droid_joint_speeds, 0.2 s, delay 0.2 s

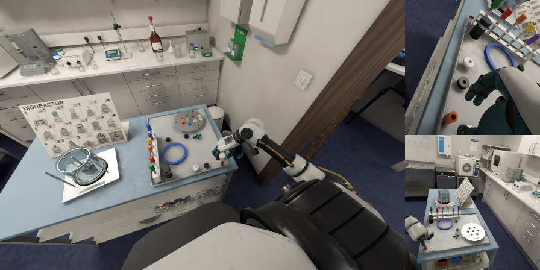R joints -9 50 120 77 -75 -47, 343 -286 81, 0 0 -100, 35 94 0, 36, tips 15 21 124, 24 72 126, 6 73 125, -10 40 66, -21 40 59. Torso joints 449. Base. Head -25 50. Camera 60 -38 688, 58 -27 -77, -42 -91 0

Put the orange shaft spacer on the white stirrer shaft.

[-0.01, 0.00, 0.00, 0.00, 0.01, -0.01, 0.63, 0.000, 0.000, 0.000, 0.000, 0.000, 0.000, 0.000, 0.000, 0.000, 0.000, 0.000, 0.000, 0.000, 0.000, 0.000, 0.000, 0.000, 0.000, 0.00, 0.00, 0.00]
